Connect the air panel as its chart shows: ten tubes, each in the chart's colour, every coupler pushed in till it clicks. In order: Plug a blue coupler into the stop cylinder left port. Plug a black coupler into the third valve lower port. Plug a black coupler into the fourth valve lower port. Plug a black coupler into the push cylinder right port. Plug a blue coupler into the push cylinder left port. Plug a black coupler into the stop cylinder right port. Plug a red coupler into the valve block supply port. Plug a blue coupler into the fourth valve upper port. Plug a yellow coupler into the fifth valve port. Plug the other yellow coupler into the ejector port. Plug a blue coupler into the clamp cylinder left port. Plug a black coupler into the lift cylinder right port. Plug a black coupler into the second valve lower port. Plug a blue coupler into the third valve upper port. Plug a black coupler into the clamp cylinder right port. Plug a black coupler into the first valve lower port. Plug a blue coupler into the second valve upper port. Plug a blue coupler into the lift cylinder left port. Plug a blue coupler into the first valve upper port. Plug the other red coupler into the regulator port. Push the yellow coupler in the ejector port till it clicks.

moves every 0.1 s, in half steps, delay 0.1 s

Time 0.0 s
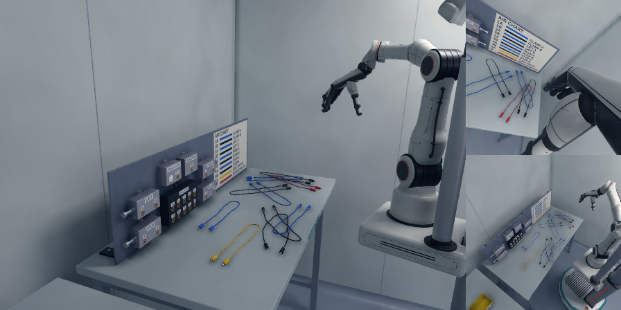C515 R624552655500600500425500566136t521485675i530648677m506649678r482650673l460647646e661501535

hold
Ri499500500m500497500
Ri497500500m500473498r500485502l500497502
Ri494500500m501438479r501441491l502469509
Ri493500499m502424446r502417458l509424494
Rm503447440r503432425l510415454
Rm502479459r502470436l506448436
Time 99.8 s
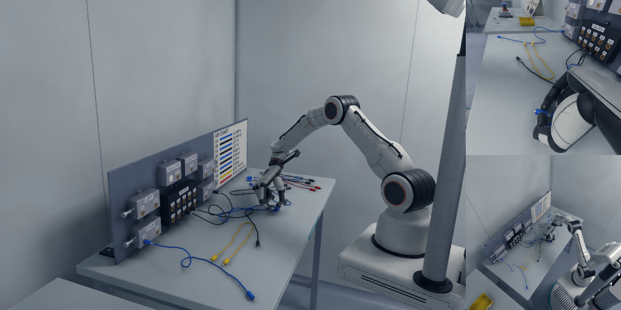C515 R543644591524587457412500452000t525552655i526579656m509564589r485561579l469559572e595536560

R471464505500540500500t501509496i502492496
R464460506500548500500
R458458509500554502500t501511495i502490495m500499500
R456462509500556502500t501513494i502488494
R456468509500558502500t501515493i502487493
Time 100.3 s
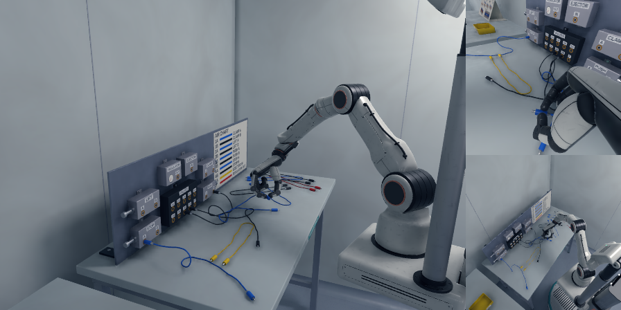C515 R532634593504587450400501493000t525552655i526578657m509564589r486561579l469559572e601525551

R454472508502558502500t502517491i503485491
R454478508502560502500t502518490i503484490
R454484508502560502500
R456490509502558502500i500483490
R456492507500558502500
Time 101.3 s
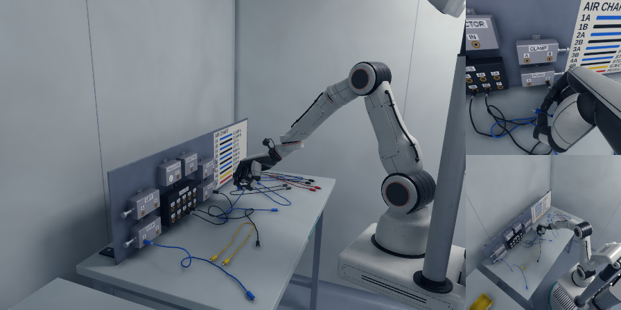C515 R505628600456585472449502586000t525553655i526578657m509564588r486561579l469559572e602510527

R461506503501560496500
R467508500501554496500
R470508499500546498500
R471506501502544498500
R471508501502544498500
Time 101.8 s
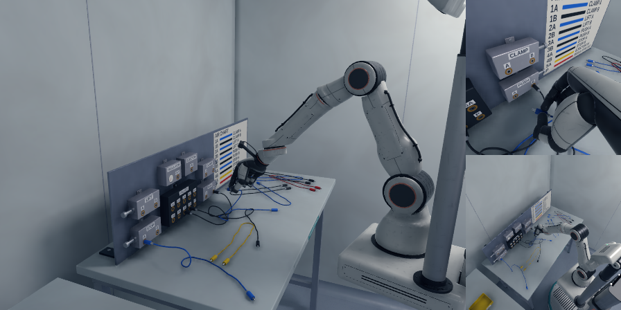C515 R495631602449586495497505600000t525553655i526578657m509564588r486561579l469559572e594511522

R472512497500546500500
R474514498498544500500
R476514498496538499500
R478522498496526499500
R475532502498516500500
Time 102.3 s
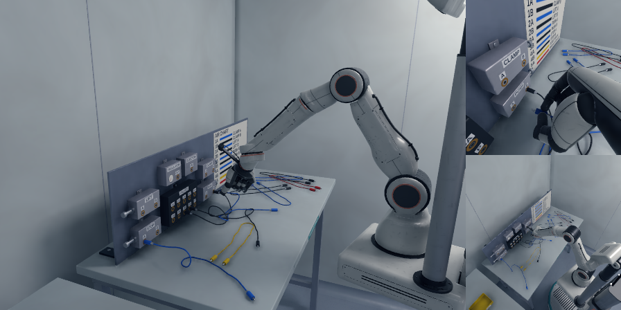C515 R488634603451586513536507593000t525553655i526578657m509564588r486561579l469559572e582517521

R475534506500508500500
R478530508
R489518506t502518491
R498506502500500500500t501513494i502488493m500501500r500501499
Rt501511495i502490495
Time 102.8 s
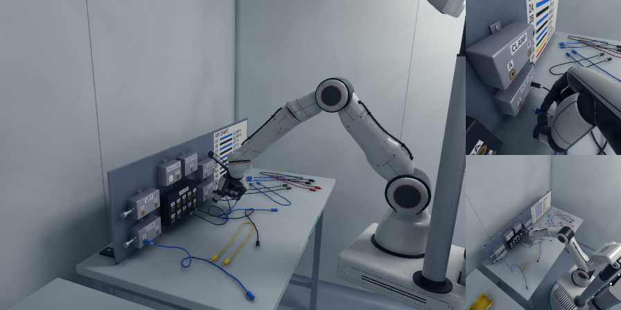C515 R483642605452586515541507591000t525553655i526578657m509564588r486561579l469559572e575523524

Rt501509496i502492496
R500498500
R495498503
R491498507498502498500
R484498509499502496500
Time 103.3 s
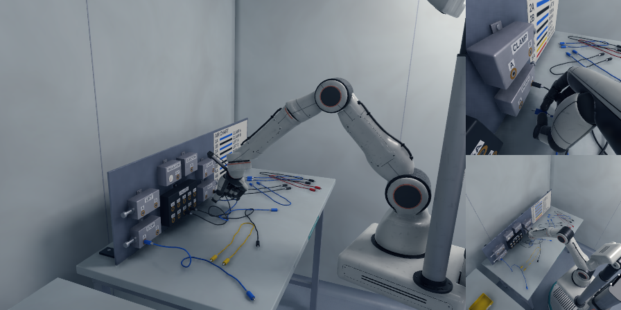C515 R482642605452587515541507591000t525553655i527578657m509565588r486562579l469559572e574524524

R482498511499502496500
R482500511t500509496
R486500510498500498500t500511495i501490495r499500500
R491498507t500509496i501491496
R495496505
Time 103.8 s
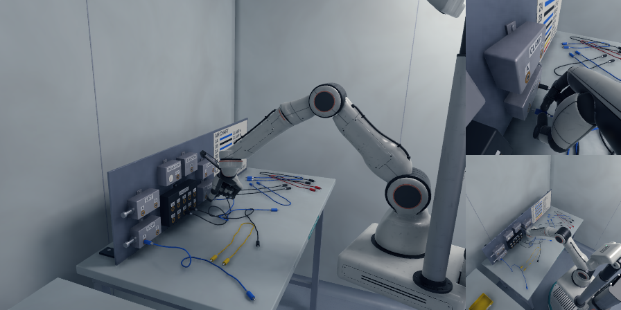C515 R477643608456589514543507590000t525553655i526578657m509565588r485561579l469559572e571527526

R497496504
R498498502
R498496502
R498494502
Rt502511495i502490494
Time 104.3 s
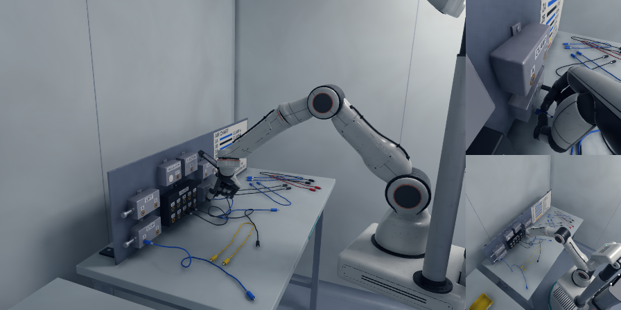C515 R476642608456589514543507590000t524553655i526578657m509565588r485561579l469559572e570528526

R498496500t502513494i502488493m500499501
Rt502515493i502486492
Rt502516492i503484491
Rt503519490i504482489
hold
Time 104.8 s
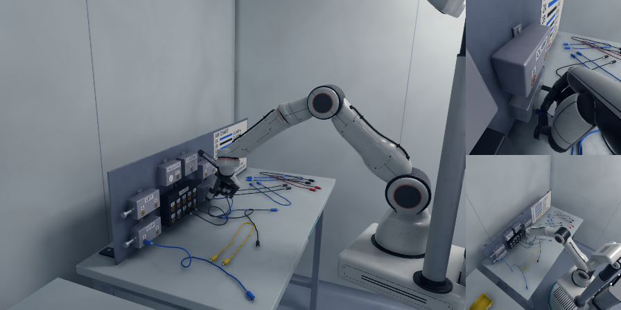C515 R476642608456589514543507590000t524553655i526578657m509564589r485561579l469559572e570528526

R498496502
R496496501
R494496501
R494494501
R494494501502500500500
R492494501
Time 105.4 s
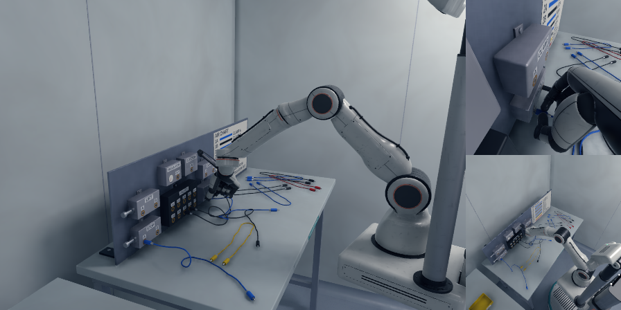C515 R475642609456589514543507590000t524553655i526579657m509564589r485561579l469559572e570529527

R492494501
R491492503
R489492502
hold
R489494502
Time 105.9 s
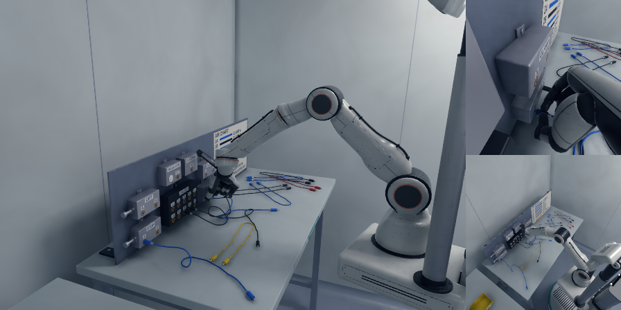C515 R475642609456589515544507590000t523553655i526579657m509564589r485561579l469559572e569529527

R487494502
R487492502
R487492502
R489494502
R489494502
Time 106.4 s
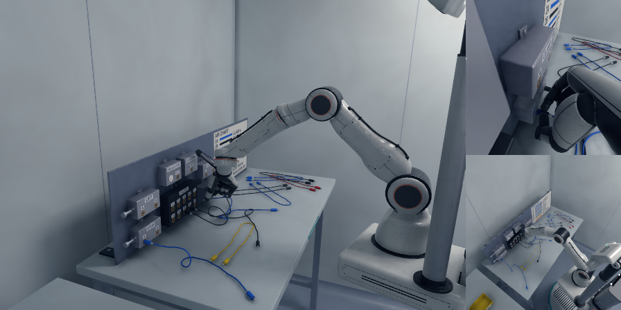C515 R474642609456589515544507590000t522553655i526579658m509564589r485561579l469559572e569530527

hold
hold
R496496501500500500500t505517491i504483489r500500501l500500501
R500498500t504508495i502492494m500498504r500500504l500500503
Rt503496499i500505498m500498510r501497510l502496506
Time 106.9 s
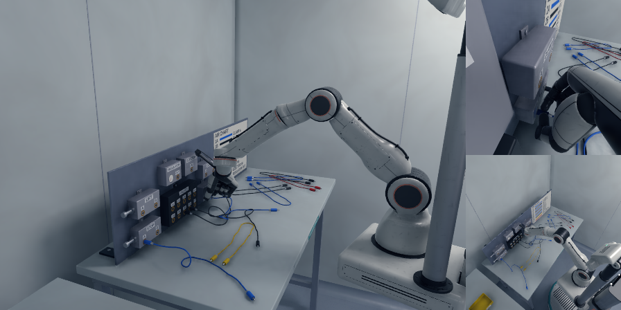C515 R474642609456589515544507590000t522553654i526579657m509563590r485561581l468559573e569530527

Rt502490500i499511499r500498507l502496510
R502496500t501489501i498512500m500500506r500499504l501498505
Rt500493501i499507501m500500503r500500503l500500502
R511492498m499500503l500500503
R517486495i500499500m499500506r500500503l501500503
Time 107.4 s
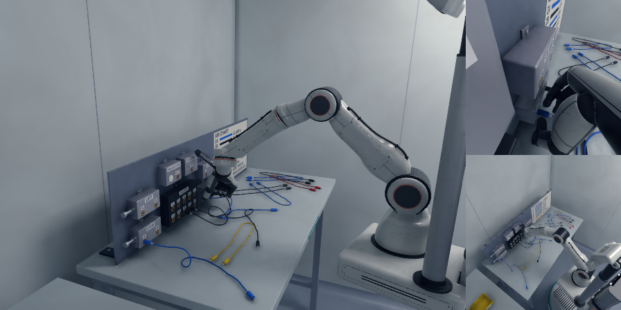C515 R474642609456589515544507590012t524543654i525591656m509561601r486559590l469555582e569529527

R531478487i500499500m500500503r500500503
R542476483t500501500m500501503r500499502l501500501
R530484489
Rr500499501
R500500500r500499501
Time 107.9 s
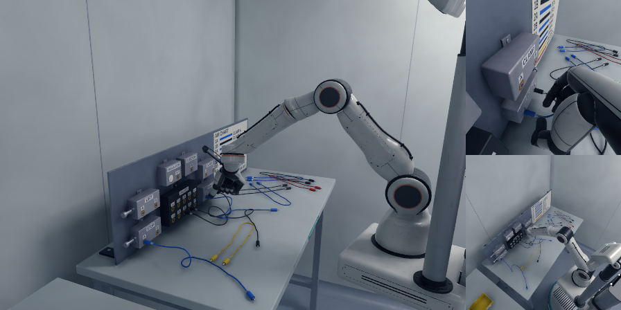C515 R481638607456589515543507590011t524543654i525591657m509562605r486558593l470555584e574524524

hold
hold
hold
R515488495
R527478486
R536472480500494500500
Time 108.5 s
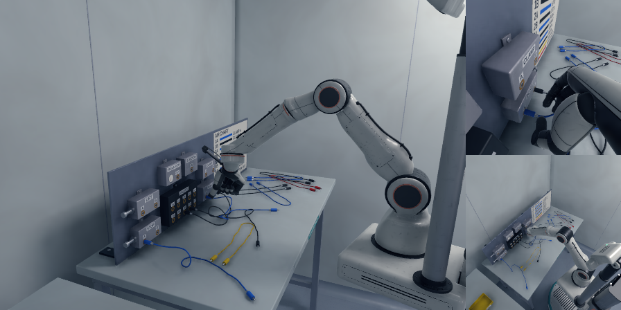C515 R482636606456589515544506590011t524543654i525591657m509562605r486557594l470555584e577521523

R537476476500486500500
R531486473500478500500
R524496468500470498500
R523504461500460498500
R526504454500452500500
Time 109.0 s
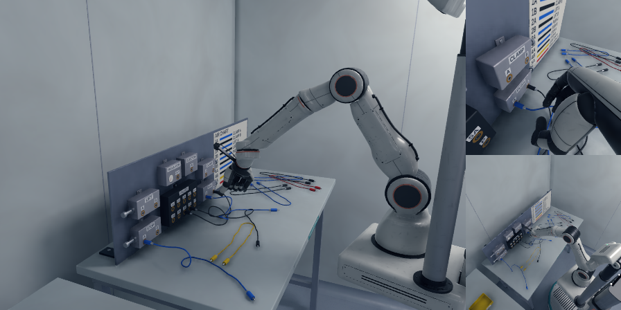C515 R489633598455589506524505597011t524543654i525591657m509562605r486557594l470555584e588513519

R530504446498448500500
R533504441496444501500
R533504439496442501500
R535506439495442503500
R533506437497442506500
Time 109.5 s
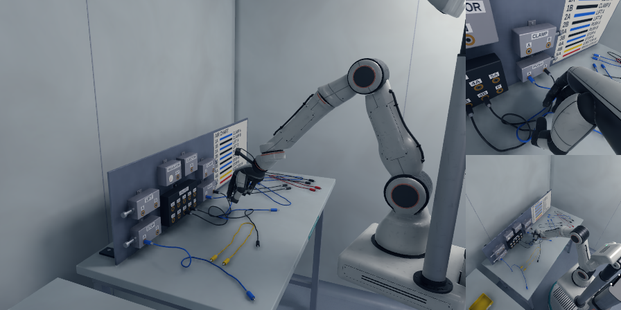C515 R497634581458589482473507596011t524543654i525591657m509562605r486557594l470555584e600507516

R534508435499442506500
R536508433499442506500
R536508435499444506500
R536508435499442506500
R534506433499440506500
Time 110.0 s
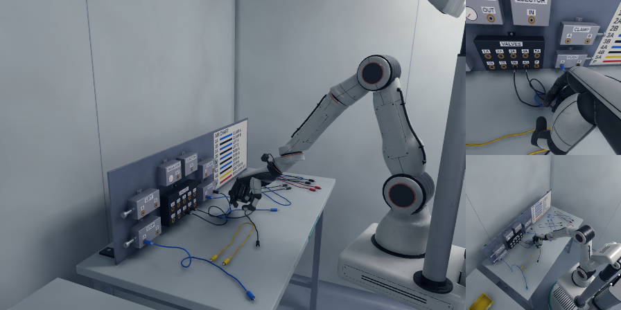C515 R507636562469588463427504569011t524543654i525591657m509562605r486557594l470555584e605506517

R534506435499442504500
R533506439497446504500
R532506447498450502500
R528506454498456502500
R520506465498466502500
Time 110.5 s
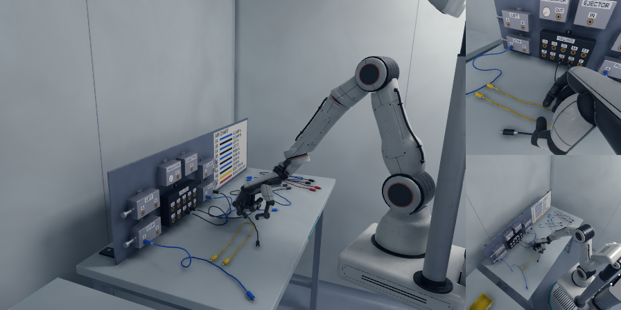C515 R517638545489587453403501525011t524543654i525591657m509562605r486557594l470555584e604507521

R515510474498474502500
R511518484498484502500
R508522491498492500500
R505514497498496500500
hold
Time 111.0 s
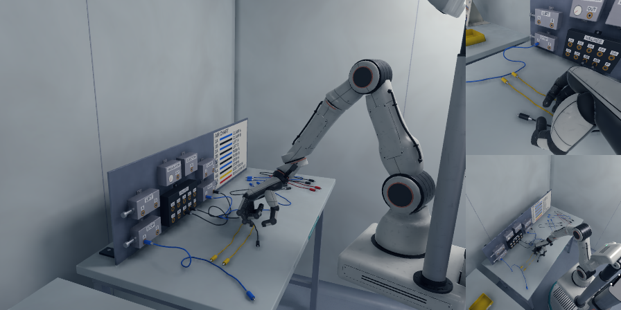C515 R520642539497587451400500507011t524543654i525591657m509562605r486557594l470555584e601510525

hold
hold
R499502482
R498508463
R499514457
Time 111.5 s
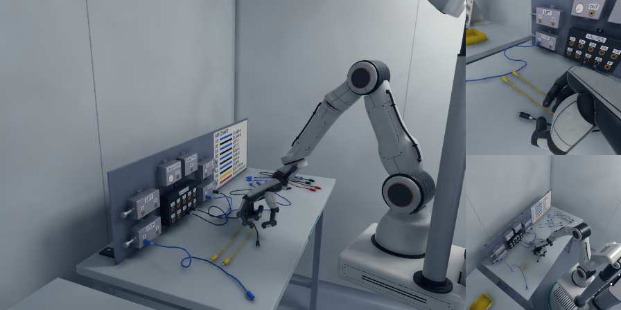C515 R520643536497587450400500507011t524543654i525591657m509562605r486557594l470555584e600509524

R498518463
R499524473
R501526482500502500500
R501524492
R502522498
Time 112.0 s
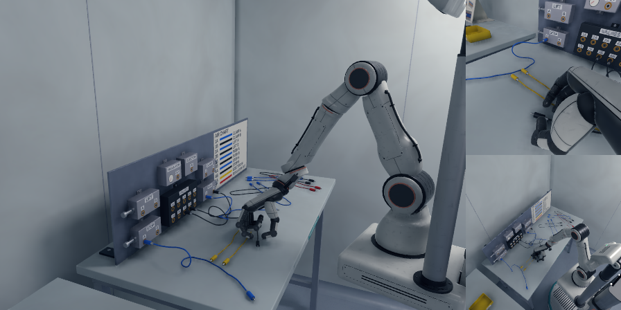C515 R520650529497587450400501508011t524543654i525591657m509562605r486557594l470555584e597511524

R502518500
R502512500t500502500i500497500
Rt500504500i500495500
R502502500
Rt499503500i500495500
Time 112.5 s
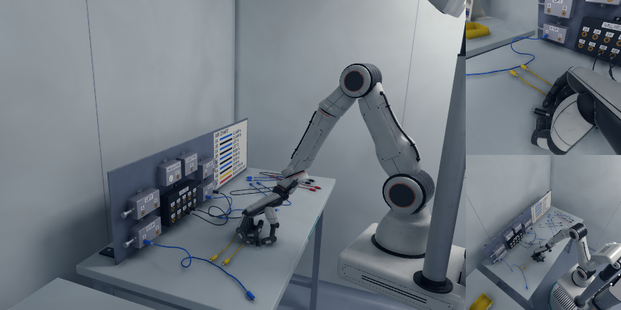C515 R520653529497587450400501508007t525546654i525587656m509562605r486557594l470555584e595512526

Rt499502500i500495500
R502502498t499502500
Rt499503500i500496500
Rt499503500i500496500
Rt499503500i500496500
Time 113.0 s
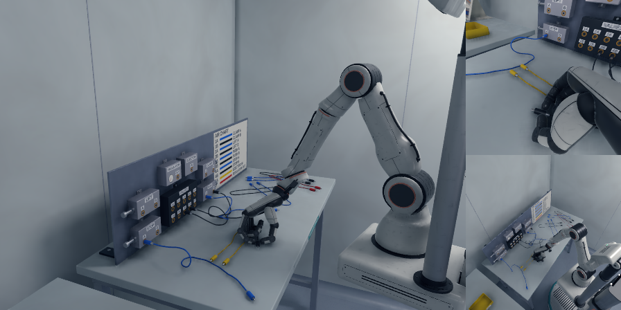C515 R520653529497587450400501508001t525549654i526582656m509562605r486557594l470555584e595512526

Rt499503500i500495500
Rt499501499i500499499
Rt500504498i501496497m500500496r500501497l500501497
Rt501507497i502493496r500500496l501500496
Rm500500495r500500496l501501496
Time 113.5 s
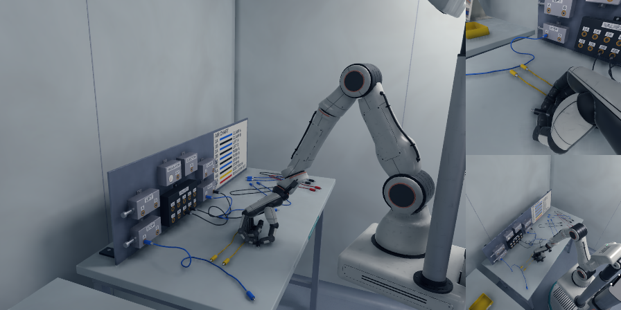C515 R520653529497587450400501508000t525551653i526579656m509562603r486558592l470556583e595512526

Rt500508498i501493497m500500495r500500496l501501496
Rr500500496
Rt500508497i501492496m500500496r500501496l500501497
Rm500500496r500501496l500501497
Rm500500496r500501496l500501497
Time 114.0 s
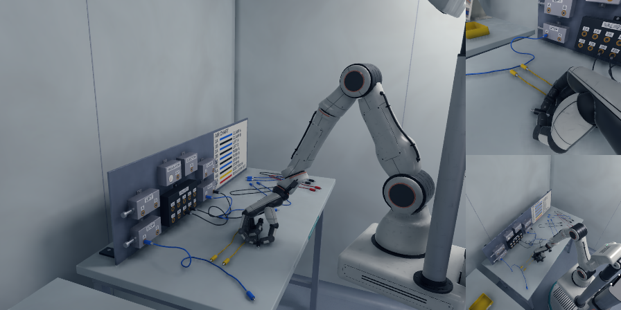C515 R520653529497587450400501508000t525552654i526579656m509562596r486558585l470557577e595512526

Ri501492497m500500496r499501496l500501497
Rm500500496r499501497l500501497
hold
Rm500502498r500502498l500501499
R502498498t501510496i502490495
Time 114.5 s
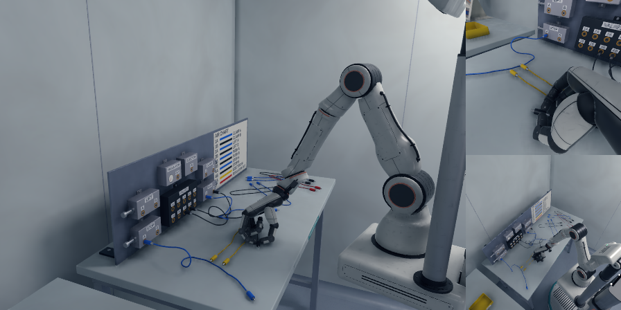C515 R520653529497587450400501508000t525552654i526578656m509563590r486559580l469559573e595512526

R502488498t501516493i503485492m500501500
R498474500t502515493i503486492
R490456500500508502500t501510495i502491495m500500499r499501499l500500499
R478444498500516502500t501507497i501493497
R460432495498528502500t501508497i501492496
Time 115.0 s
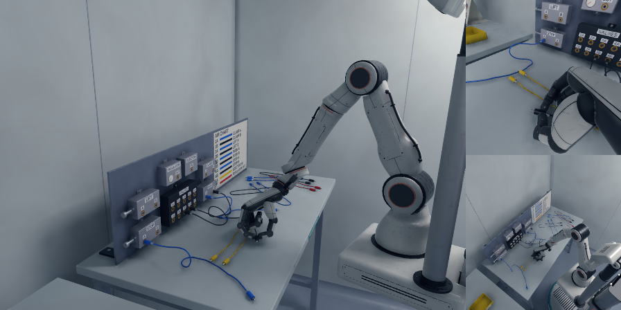C515 R517645529493587451401500514000t525552654i527578656m509564589r485561579l468560572e600508520

R442428494498540502500t501510496i501491495l501500500
R432428492498548502500t501512494i502489493
R426430491496554501500t502514493i503487492
R426442491494556501500t502515493i503486492
R430456494494556499500t502517492i503484491
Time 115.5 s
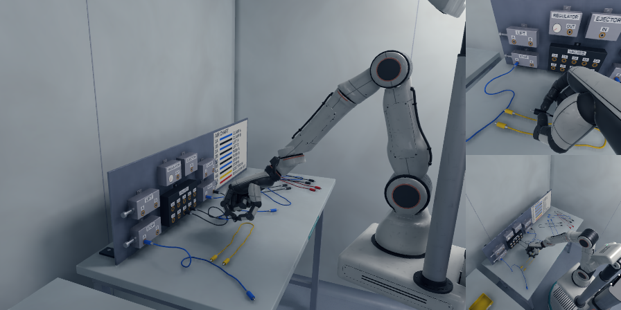C515 R497626527471584455417501556000t525552654i528578656m509564588r485561579l469560572e610502505

R430468494495556495500t502517491
R439480491495552493500t502518491i502483490
R453488490495542495500
R466492494498532498500
R470492499500526500500
